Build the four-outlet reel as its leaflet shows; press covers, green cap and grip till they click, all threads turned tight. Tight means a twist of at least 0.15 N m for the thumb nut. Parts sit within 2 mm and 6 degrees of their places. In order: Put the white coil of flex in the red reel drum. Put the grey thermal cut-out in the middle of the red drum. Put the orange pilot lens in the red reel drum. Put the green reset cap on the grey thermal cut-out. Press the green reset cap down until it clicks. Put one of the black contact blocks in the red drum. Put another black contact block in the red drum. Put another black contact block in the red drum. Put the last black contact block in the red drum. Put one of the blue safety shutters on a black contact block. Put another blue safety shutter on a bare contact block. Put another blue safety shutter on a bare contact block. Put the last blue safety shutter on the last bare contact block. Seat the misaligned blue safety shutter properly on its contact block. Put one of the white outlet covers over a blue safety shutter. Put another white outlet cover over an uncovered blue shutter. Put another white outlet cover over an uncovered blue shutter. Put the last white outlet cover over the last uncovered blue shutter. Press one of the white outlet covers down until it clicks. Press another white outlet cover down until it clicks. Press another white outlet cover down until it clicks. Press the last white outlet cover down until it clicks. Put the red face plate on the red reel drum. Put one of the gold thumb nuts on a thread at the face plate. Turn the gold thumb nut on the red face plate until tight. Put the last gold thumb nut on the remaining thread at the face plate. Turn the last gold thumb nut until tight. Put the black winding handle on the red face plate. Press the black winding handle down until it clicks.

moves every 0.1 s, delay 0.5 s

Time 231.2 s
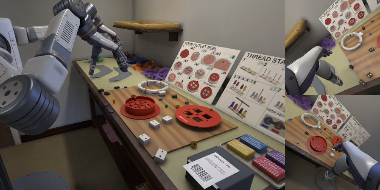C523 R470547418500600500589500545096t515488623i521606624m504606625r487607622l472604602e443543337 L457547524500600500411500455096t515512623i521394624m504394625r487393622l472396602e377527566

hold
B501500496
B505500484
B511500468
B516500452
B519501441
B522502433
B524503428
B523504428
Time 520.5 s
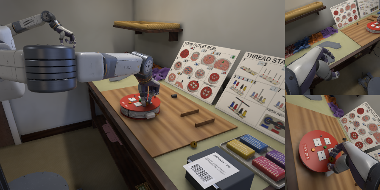C523 R505589438500600499522501597026t515526624i524567626m506567625r490540566l478539559e454529349 L382550567510593464405498469027t515486624i521423625m506466576r491468567l480466561e277530563

R501500501499439500500e520497563
R501499501499439500500
R501499501499439499500e510495561
R500500500499439499500
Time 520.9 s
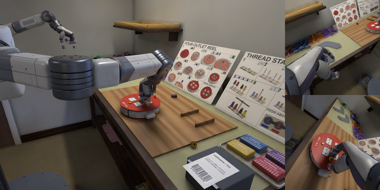C523 R505589438500600500451500587026t515526624i524567626m506567625r490540566l478539559e462536363 L382550567510593464405498469027t515486624i521423625m506466576r491468567l480466561e277530563

R501500500499439499500e502482545 Le500500499
R501500500498450499500e499477533
R502498499498471499500
R501499499
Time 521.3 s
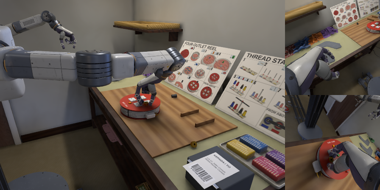C523 R506589439500600501403499524026t515526624i524567626m506567625r490540566l478539559e468535387 L382550568510593464405498469027t515486624i521423625m506466576r491468567l480466561e277530563

hold
hold
Rt500505500i500495500m500495500
Ri500494500
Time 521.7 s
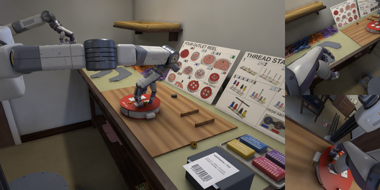C523 R505589439500600500408500460026t515526624i524567626m506567625r490540566l478539559e469529400 L382550568510593464405498469027t515486624i521423625m506466576r491468567l480466561e277530563

Rt500505500i500494500m500495500
Rt500504500i500494500m500495500
Rt500499500i500499500m500495500
Rt500501499i499498499m500499499
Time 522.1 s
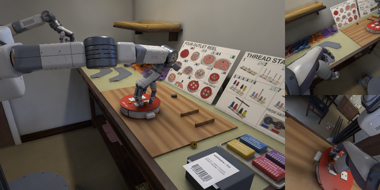C523 R506589438500600500409500459024t515527624i524566626m506567625r490540566l478539559e469529400 L382550567510593464405498469027t515486624i521423625m506466576r491468567l480466561e277530563

Rt501507498i499496498m500498498r500500499l501500499
Rt501513497i499493498m500496498r500500497l501500497
R500500500500502500500t501513497i499492498m500495498
R500500500500520500500m500494498r500500497
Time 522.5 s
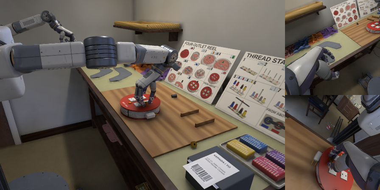C523 R506589438500600500409500459016t515530625i524561626m506561626r490540566l478539559e469529400 L382550567510593464405498469027t515486624i521423625m506466576r491468567l480466561e277530563

R500500500500542499500r500500497l501500497e501504479
R500500499500556500500t502512496
R500500499501559500500r500500497e497499453
R500500500501560500500t502513496i498492497m499493497r500501497l500500498
R500500500500561500500
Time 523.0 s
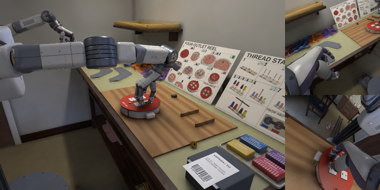C523 R506589439500600500406500467013t515532624i524560626m506561625r490540563l479539557e469530399 L382550568510593464405498469027t515486624i521423625m506466576r491468567l480466561e277530563

R500500500500561500500r500501498l500501498e483497437
R500500500501560500500t502514496m500494498r500501498
R500499500501547500500
R500499500501532500500e486495470
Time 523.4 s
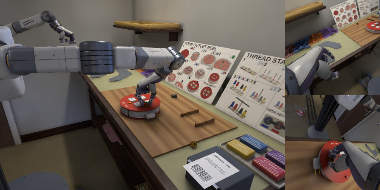C523 R506589438500600499409501541013t515532624i524560626m506561625r490540560l479539554e468530383 L382550567510593464405498469027t515486624i521423625m506466576r491468567l480466561e277531563

R500500501501522500500r499501499l500501499
R500500501500519500500
R500500500500519500500
R500500500500519499500
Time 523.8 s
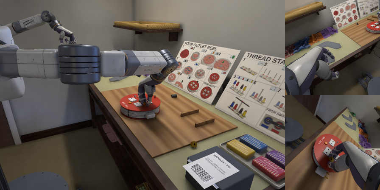C523 R506589438500600499463500593013t515532624i524560625m506560625r490541557l479540552e461529362 L382550567510593464405498469027t515486624i521423625m506466576r491468567l480466561e277530563

R500500500500524499500e490491485
R500500500500531500500
R500500500500537500500
R500500500500539500500
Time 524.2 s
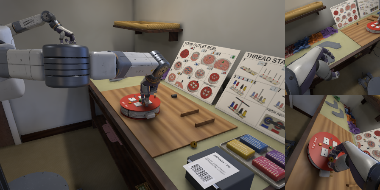C523 R506589438499600500490500600013t515532624i524560625m506560625r490542556l478541551e458528355 L382550567510593464405498469027t515486624i521423625m506466576r491468567l480466561e277530563

R499500500500538500500e494497492
R500500500500538501500e498505496
R500500500500539501500e501511499
R500500500500543500500e506510507
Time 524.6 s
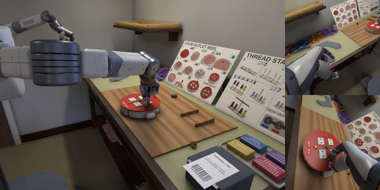C523 R506589438500600500529501596013t515532624i524560625m506560625r490542556l478541551e454524350 L382550567510593464405498469027t515486624i521423625m506466576r491468567l480466561e277530563

R500500500500547499500
R500500501500552500500
R501500501500557500500
R501500501499560500500e523492548
